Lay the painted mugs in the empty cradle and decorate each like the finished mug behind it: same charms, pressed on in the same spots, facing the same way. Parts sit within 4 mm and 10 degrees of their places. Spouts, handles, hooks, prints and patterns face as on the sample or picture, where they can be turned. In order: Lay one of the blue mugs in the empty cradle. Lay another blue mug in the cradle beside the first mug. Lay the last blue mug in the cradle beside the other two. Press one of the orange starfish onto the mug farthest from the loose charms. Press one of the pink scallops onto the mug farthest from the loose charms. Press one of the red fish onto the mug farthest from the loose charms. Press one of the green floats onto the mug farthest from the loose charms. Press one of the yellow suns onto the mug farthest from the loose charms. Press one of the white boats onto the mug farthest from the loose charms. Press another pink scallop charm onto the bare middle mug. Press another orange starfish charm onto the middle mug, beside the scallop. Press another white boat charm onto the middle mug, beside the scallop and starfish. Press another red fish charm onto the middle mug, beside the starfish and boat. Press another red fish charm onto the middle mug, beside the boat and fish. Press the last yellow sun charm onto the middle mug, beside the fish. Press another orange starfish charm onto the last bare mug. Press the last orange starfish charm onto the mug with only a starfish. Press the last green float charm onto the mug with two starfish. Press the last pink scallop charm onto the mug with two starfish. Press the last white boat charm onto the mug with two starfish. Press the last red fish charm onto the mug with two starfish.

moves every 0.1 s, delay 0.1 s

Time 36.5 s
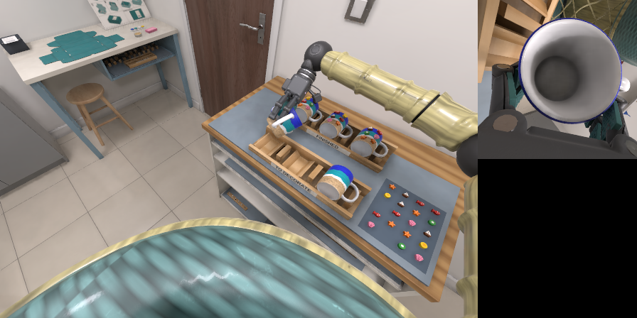C553 R534620377449567446478429433082e631584308

R516498478512479522500
R515498478512479522500
R515497478513479522500
R515497478513480523500
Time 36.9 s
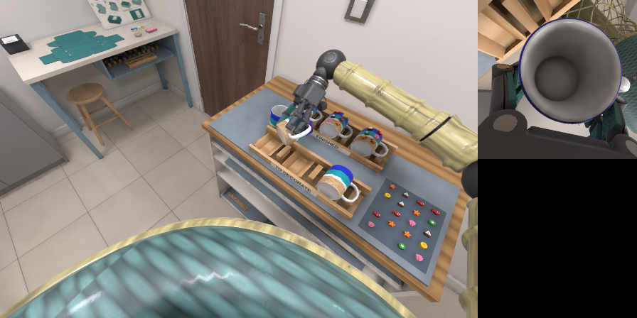C553 R540619368446560442523444420082e638595300

R515499478514481523500
R515502478514481523500
R515510479514481523500
R514520480513483522500e508528481
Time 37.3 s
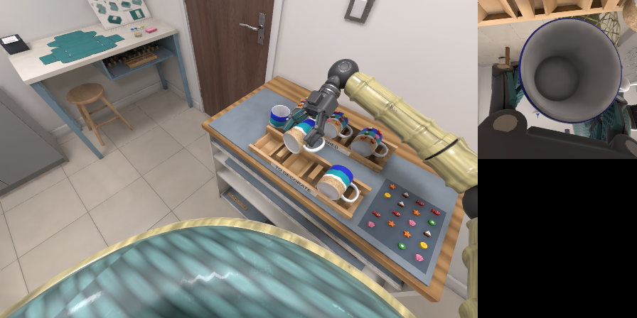C553 R547620358442554438560477424082e643608292

R509529486508488516500e507517485
R505533493504494508500e503511492
R501527498
R500517500501499500500
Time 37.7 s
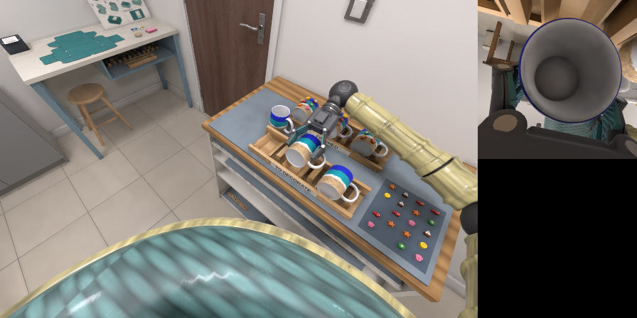C553 R550633354441549436571493430082e644615287

R500507500
hold
hold
hold
hold
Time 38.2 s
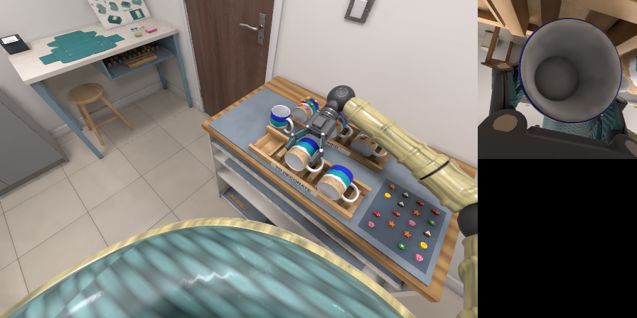C553 R550635354442550436571493430082e644616287

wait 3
R501501501
R501502502500500501500
R501503503
R501503503499499501500
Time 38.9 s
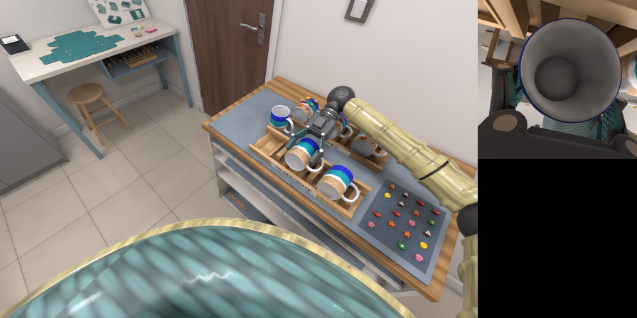C553 R550636355441549436571494430082e644616287

R502504503499499501500
R502504503
R502503503
R503502504
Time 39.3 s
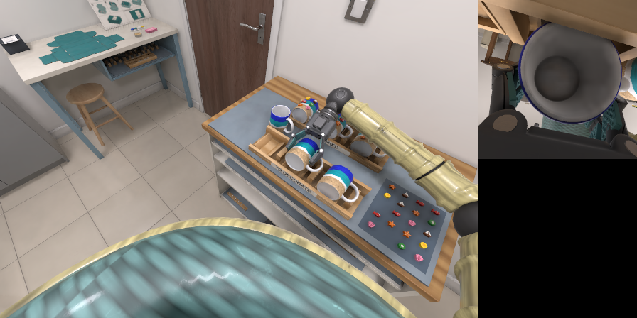C553 R551638356441548435572494431082e643617288

R503502504e501494502
R500499500e500500500 B500500500
Re500503498
hold
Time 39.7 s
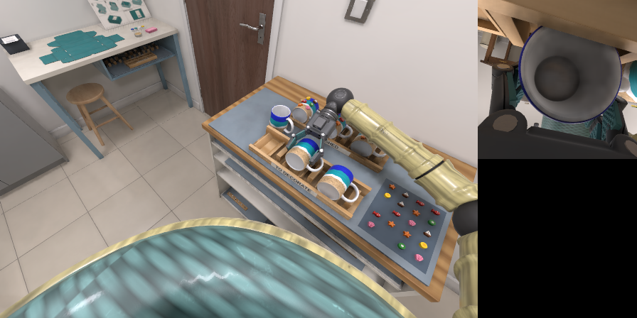C553 R551639357441548435572494431082e642618288

hold
R500499500500500500500
hold
hold
R499501500
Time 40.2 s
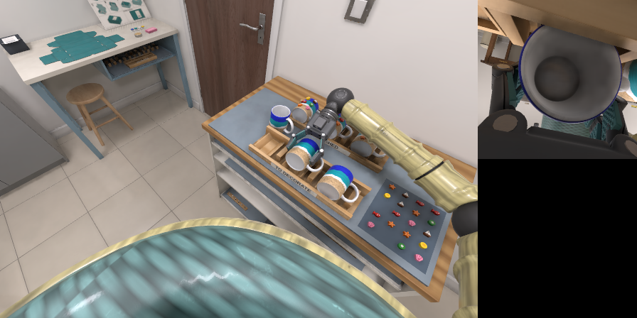C553 R552639357441548435572494431082e643618288

R499503500
R499504499
R499504499
R499504500
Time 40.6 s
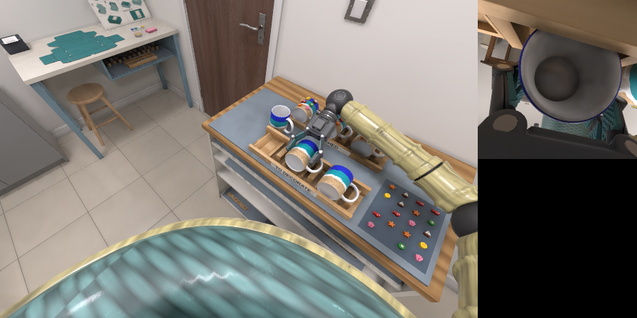C553 R551640356441548435572494431082e642618287

R500504500
R500504500e501498500
R500505500e503493500
R500504500e503491501
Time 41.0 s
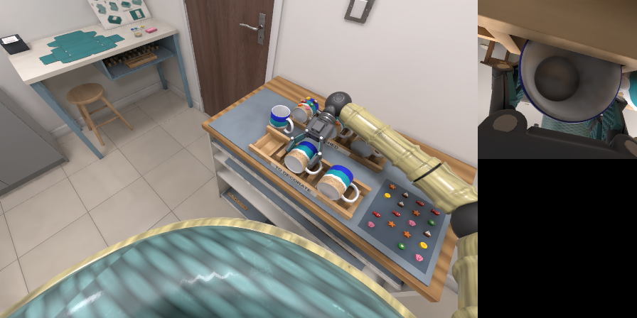C553 R551643356441548435572494431082e643618287

R500505500e503491501
R500504500e502493501
R500504500
R499504500
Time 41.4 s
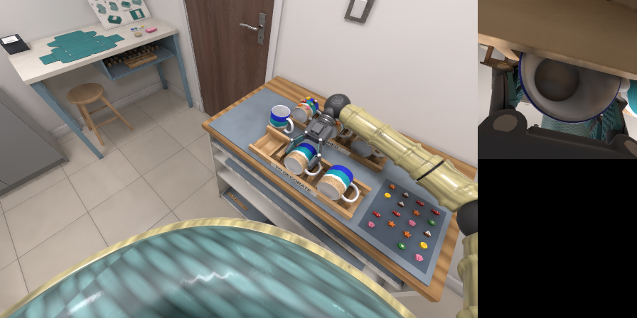C553 R551645356441548435572494431082e643615288

R499505500
R500504500
R500499500
hold
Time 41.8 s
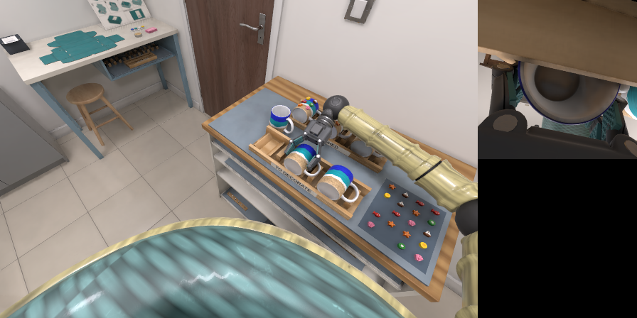C553 R551646356442548434572493431082e643615288

R500498500
hold
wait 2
R500499500500500500510
R499499500500500500509
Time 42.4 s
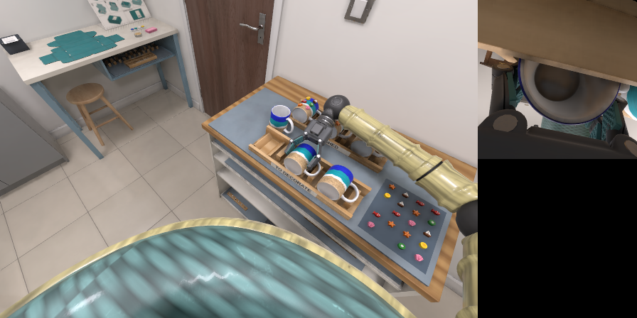C553 R551646356441548435572494431082e643615288

hold
hold
R500499500
R501494501
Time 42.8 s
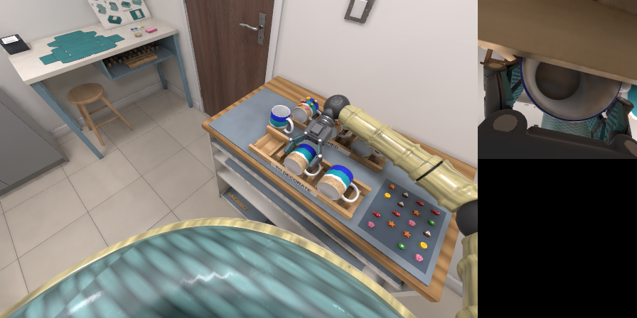C553 R551645356441548435572494431091e643615288

R502484502
R503472503
R504462504
R504452507501500499500
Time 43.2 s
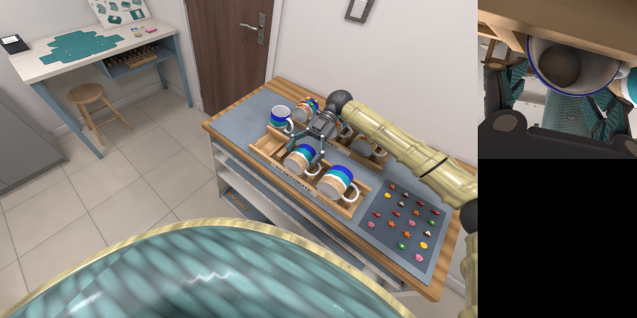C553 R552637358441548435572494431091e644610289

R501452514504500495500
R494462526511501486500
R487476535517501479503
R483490540520502475500
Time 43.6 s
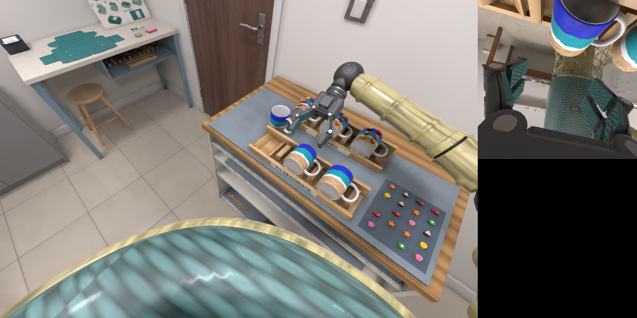C553 R552619366449563442571492430091e641592297

R482499542521502474500
R482502542523503474500
R482502542524503474500e472462524
R482502542524503474500
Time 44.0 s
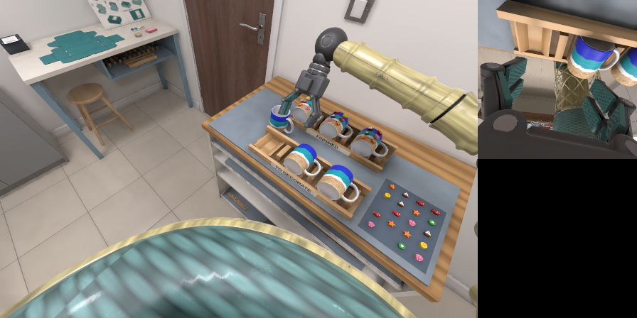C553 R544618383477592467565489425094e630574308

R482503543525504475500
R482505543526504476500
R484511539524503478500
R487521529519502483500
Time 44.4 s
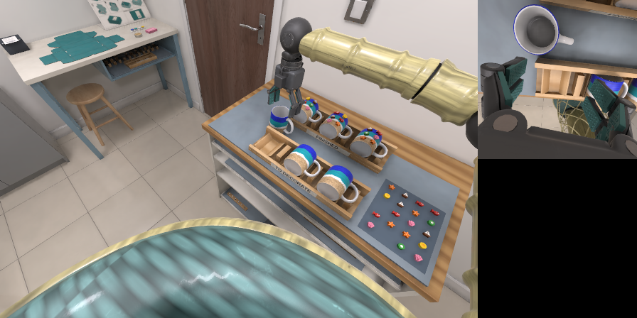C553 R536621401511599502558495418094e616561317

R492527519512501490500
R497523509506500495500
R500515502e498509502
R500507499501500500500
